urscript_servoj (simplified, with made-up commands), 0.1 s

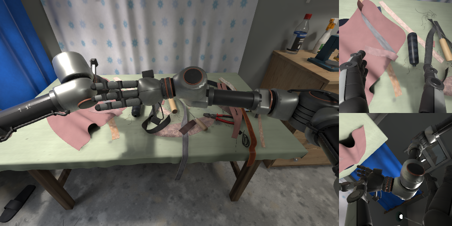R joints 84 38 -88 105 -36 17 63, 540 66 245, 14 98 -16, -81 20 55, 126, tips 0 -76 145, 23 102 129, 0 74 147, -23 102 129. L joints 83 32 -77 106 49 -80 152, 724 115 150, 66 -14 -74, -20 -98 0, 126, tips 0 76 145, 23 -74 147, 0 -74 147, -23 -74 147. Torso joints 466. Base. Head -12 38. Camera 134 -18 489, 77 -16 -62, -21 -98 0
right: servoj([1.4671, 0.6668, -1.5370, 1.8362, -0.6268, 0.3053, 1.1078])
right: rq_move(0)
right: set_thumb([0.000, -0.076, 0.145])
right: set_index([0.023, 0.102, 0.129])
right: set_middle([0.000, 0.074, 0.147])
right: set_ring([-0.023, 0.102, 0.129])
left: servoj([1.4405, 0.5503, -1.3470, 1.8560, 0.8585, -1.3932, 2.6601])
left: rq_move(0)
left: set_thumb([0.000, 0.076, 0.145])
left: set_index([0.023, -0.074, 0.147])
left: set_middle([0.000, -0.074, 0.147])
left: set_ring([-0.023, -0.074, 0.147])
set_torso([0.466])
set_base([0.000, 0.000, 0.0000])
set_head([-0.2070, 0.6629])

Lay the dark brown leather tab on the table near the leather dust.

right: servoj([1.5581, 0.6400, -1.6269, 1.7735, -0.9178, 0.6460, 0.9833])
right: set_thumb([0.000, -0.075, 0.145])
right: set_index([0.023, 0.102, 0.130])
right: set_ring([-0.023, 0.102, 0.130])
left: servoj([1.4371, 0.5514, -1.3486, 1.8571, 0.8547, -1.3908, 2.6614])
set_torso([0.469])
set_base([0.000, 0.000, -0.0003])
